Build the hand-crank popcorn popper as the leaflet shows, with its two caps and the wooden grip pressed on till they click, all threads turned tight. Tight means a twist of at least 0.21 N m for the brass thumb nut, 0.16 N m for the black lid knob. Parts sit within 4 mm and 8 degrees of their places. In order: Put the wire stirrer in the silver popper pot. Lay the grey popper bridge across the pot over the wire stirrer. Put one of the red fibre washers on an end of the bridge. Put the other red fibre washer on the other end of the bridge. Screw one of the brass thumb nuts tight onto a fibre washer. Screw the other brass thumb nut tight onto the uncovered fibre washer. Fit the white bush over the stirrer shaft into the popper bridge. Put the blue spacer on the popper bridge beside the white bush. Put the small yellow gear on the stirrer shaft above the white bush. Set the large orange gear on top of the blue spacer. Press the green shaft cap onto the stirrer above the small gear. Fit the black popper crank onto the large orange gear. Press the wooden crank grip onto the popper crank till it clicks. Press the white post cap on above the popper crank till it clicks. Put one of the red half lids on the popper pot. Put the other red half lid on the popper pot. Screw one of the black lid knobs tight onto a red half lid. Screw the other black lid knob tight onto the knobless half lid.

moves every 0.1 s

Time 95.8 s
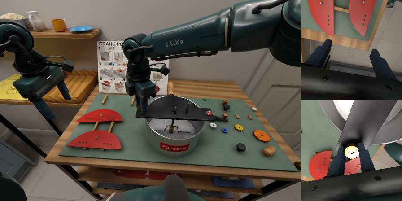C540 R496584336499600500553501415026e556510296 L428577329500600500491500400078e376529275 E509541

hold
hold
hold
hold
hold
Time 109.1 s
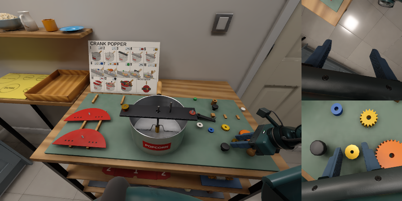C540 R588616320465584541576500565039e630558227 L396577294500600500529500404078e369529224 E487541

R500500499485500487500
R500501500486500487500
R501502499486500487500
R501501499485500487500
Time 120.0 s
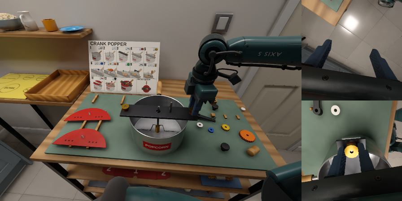C540 R543583331500600500499500400025e611524301 L396577293500600500529500404078e369529224 E487541

hold
hold
hold
R501501500499500499511
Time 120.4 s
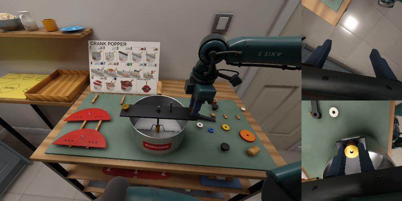C540 R543583331500600500495500400027e611524301 L396577293500600500529500404078e369529224 E487541

hold
hold
R500500500
R500500500500487500500e500497499
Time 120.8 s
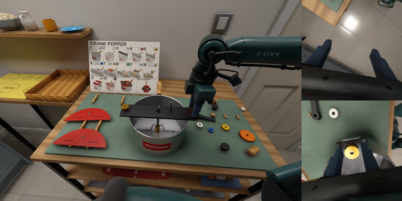C540 R543584331500600500497500400036e610524301 L396577293500600500529500404078e369529224 E487541

R500500500500465501500
R500499500500450501500
R500500500500446500500
R500500500500445500500e500502501
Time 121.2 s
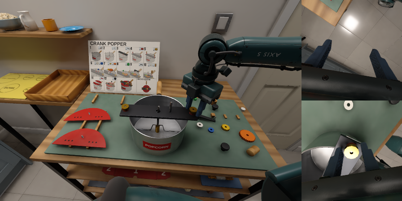C540 R543583331500600500565500424036e611525301 L396577293500600500529500404078e369529224 E487541

R500500500500445501500
R500500500500445501500
R500500500500445500500e500503501
R499500500500445500500
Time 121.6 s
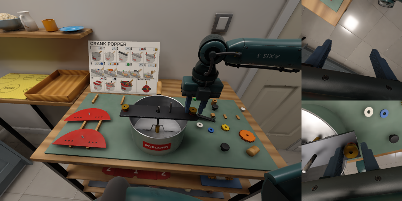C540 R543584331500600500599500487036e611526301 L396577293500600500529500404078e369529224 E487541

R499500500500445500500
R500500500500445500500e500501500
R501500500500446501500
R500499500499446501500
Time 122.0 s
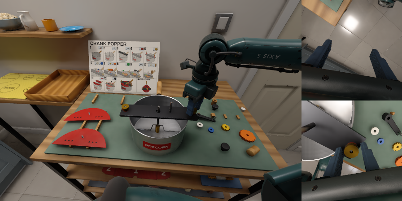C540 R543583331500600500576500565036e611527301 L396577293500600500529500404078e369529224 E487541

R500500500499445500500e500502501
R500500500500445500500
R500500500500445500500
R500500500500445501500e500502500
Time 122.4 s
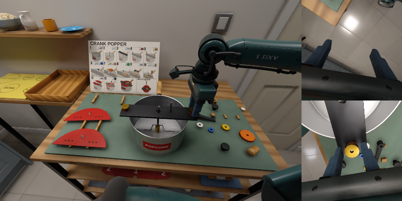C540 R543583331500600500492500600036e611529302 L396577293500600500529500404078e369529224 E487541

R500500500500445501500
R500500500500446500500
R500500500500446500500
R500500500500445500500e500500500
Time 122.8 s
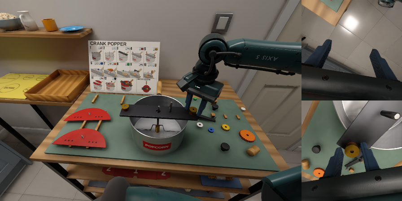C540 R543583331500600500421500561036e611530302 L396577293500600500529500404078e369529224 E487541

R500500500500445500500
R499499500499445500500
R500500500499445500500
R500500500500445501500e500502500
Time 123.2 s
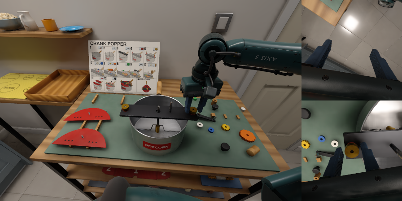C540 R543583331500600500400500493036e611531302 L396577293500600500529500404078e369529224 E487541

R500500500500445501500
R500500500500458500500
R500500500500480500500
hold
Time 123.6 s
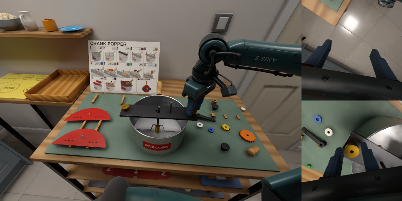C540 R543583331500600500422500438036e611532302 L396577293500600500529500404078e369529224 E487541

hold
R500500500500501500464
hold
hold
